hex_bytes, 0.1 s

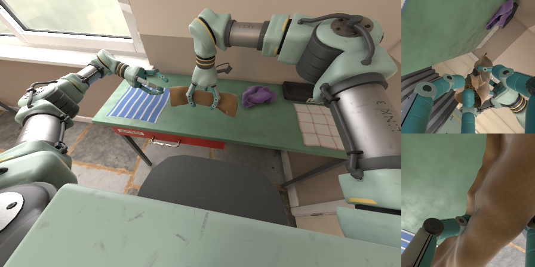R 14 382 422, -1 100 0, -16 0 -99, 48, tips 0 0 142, 36 32 146, -36 30 146. L -174 380 492, 90 35 -25, 36 -32 88, 33, tips 0 45 147, 12 -7 147, -12 -7 147. Base. Head 10 56. Camera 1247, 0 83 56, 100 0 0

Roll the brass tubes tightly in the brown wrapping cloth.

800800800800800800A528008008008008008008008008008017FC8147FF7E18AFC51800800800800800800800800800800800800800800
